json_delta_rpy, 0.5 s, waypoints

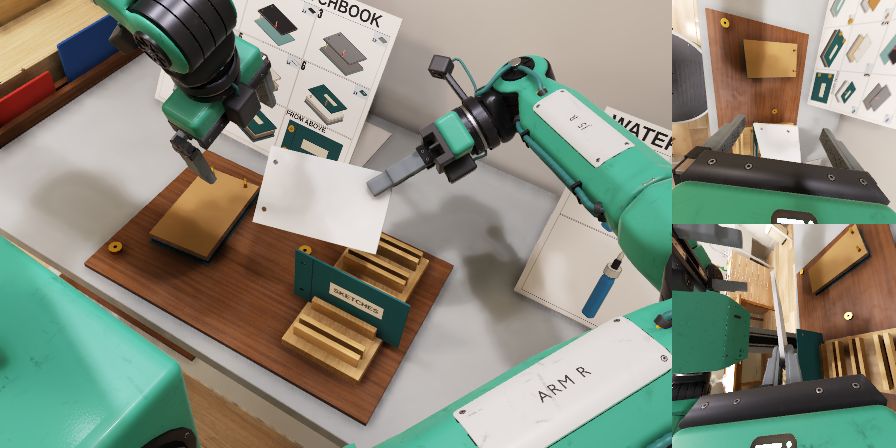R 536 -90 225, -71 50 -50, 64 17 -75, 5. L 457 68 276, 36 7 -93, 93 -2 36, 110. Base. Camera 44 -311 771, 57 32 -76, 56 -83 7

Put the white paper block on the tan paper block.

{"right": {"position": {"x": -5.9, "y": 23.9, "z": -10.8}, "rotation": {"roll": -3.1, "pitch": 15.5, "yaw": 3.2}, "grip": 0.00}, "left": {"position": {"x": -6.7, "y": -79.4, "z": -15.1}, "rotation": {"roll": -3.5, "pitch": -4.3, "yaw": 19.6}}}
